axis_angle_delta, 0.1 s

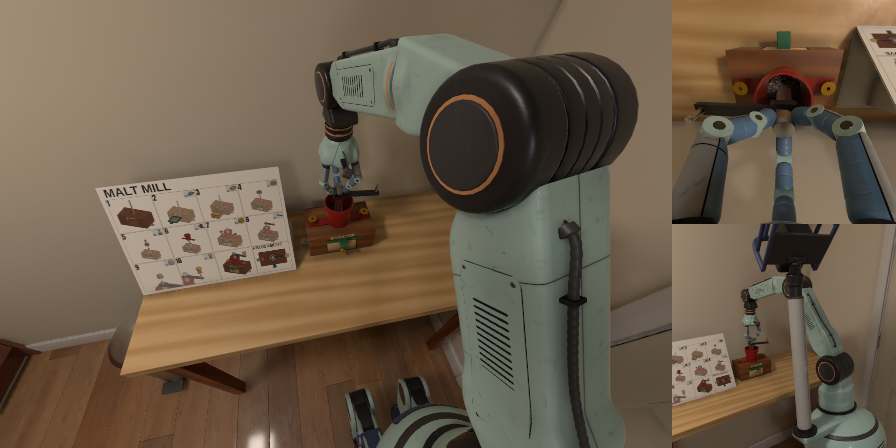R 528 96 1019, 1 -1 -100, 50 87 0, 20, tips 0 -17 146, 16 7 145, -16 9 145. Base. Camera 51 196 1457, 62 -12 -77, -19 -98 0

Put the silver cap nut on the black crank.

position: 0.0 0.0 -0.5; gripper: 0.5; thumb: 0.1 0.9 -0.4; index: -1.1 -0.7 -0.7; middle: 1.1 -0.6 -0.5
base: 0.0 0.0 0.0
